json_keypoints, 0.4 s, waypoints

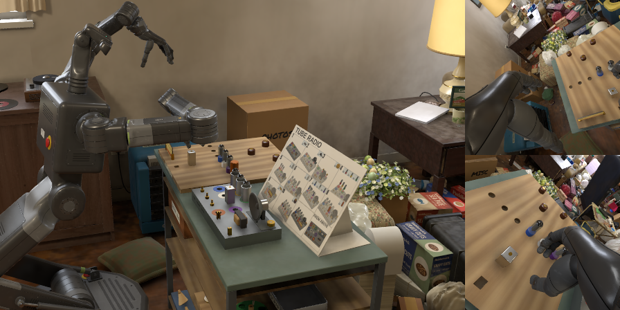R 494 -18 128, 1 0 -100, 100 5 1, 40, tips 15 19 124, 23 74 125, 7 74 125, -10 40 66, -21 39 59. L 434 193 404, 0 0 -100, -100 0 0, 96, tips 15 12 123, 21 -106 124, 4 -106 125, -13 -107 122, -28 -104 102. Base. Camera -415 -1997 1006, 44 81 -39, 88 -47 1
{"right": {"points": [493.7, -18.6, 247.9, 464.4, -19.8, 127.7, 524.4, -17.1, 128.0], "thumb": [14.5, 19.4, 124.0], "index": [23.4, 74.3, 125.1], "middle": [6.8, 74.4, 125.4], "ring": [-10.2, 40.2, 65.8], "little": [-21.2, 39.2, 59.4]}, "left": {"points": [434.3, 193.3, 523.6, 376.0, 193.3, 403.8, 492.0, 193.2, 403.5], "thumb": [15.1, 12.0, 123.1], "index": [21.1, -105.7, 124.2], "middle": [4.0, -106.2, 125.3], "ring": [-12.5, -106.9, 121.5], "little": [-28.1, -104.4, 102.2]}, "base": [0.0, 0.0, 0.000]}

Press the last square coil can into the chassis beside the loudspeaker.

{"right": {"points": [499.3, 33.6, 225.9, 470.1, 38.1, 105.8, 528.9, 28.5, 105.9], "thumb": [14.6, 20.3, 124.0], "index": [23.4, 73.7, 125.1], "middle": [6.8, 74.3, 125.4], "ring": [-10.3, 41.0, 64.7], "little": [-21.6, 39.2, 58.8]}, "left": {"points": [434.2, 193.1, 523.6, 376.0, 193.2, 403.7, 492.0, 193.2, 403.5]}, "base": [-0.1, -0.1, 0.000]}
